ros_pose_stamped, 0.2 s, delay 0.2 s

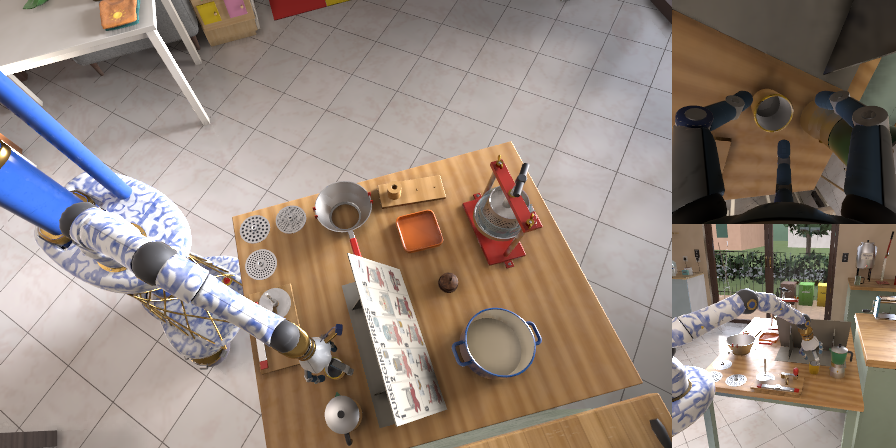R 778 -3 90, 40 2 -91, 53 -82 21, 79, tips 0 -48 147, 41 24 146, -41 23 146. Base. Camera 951 -51 1264, -28 33 -90, 88 46 -11
pose: {position: {x: 0.7776, y: -0.0032, z: 0.0896}, orientation: {x: 0.933, y: 0.295, z: 0.200, w: 0.052}}
gripper: {position: 0.0792}
thumb: {thumb_x: 0.0000, thumb_y: -0.0479, thumb_z: 0.1467}
index: {index_x: 0.0412, index_y: 0.0239, index_z: 0.1464}
middle: {middle_x: -0.0410, middle_y: 0.0235, middle_z: 0.1463}
base: {forward: 0.0000, left: 0.0000, turn_left: 0.000}

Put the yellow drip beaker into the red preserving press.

pose: {position: {x: 0.7737, y: -0.0067, z: 0.0540}, orientation: {x: 0.932, y: 0.294, z: 0.204, w: 0.051}}
gripper: {position: 0.0800}
thumb: {thumb_x: 0.0000, thumb_y: -0.0477, thumb_z: 0.1467}
index: {index_x: 0.0419, index_y: 0.0239, index_z: 0.1466}
middle: {middle_x: -0.0418, middle_y: 0.0238, middle_z: 0.1463}
base: {forward: 0.0002, left: -0.0001, turn_left: 0.001}
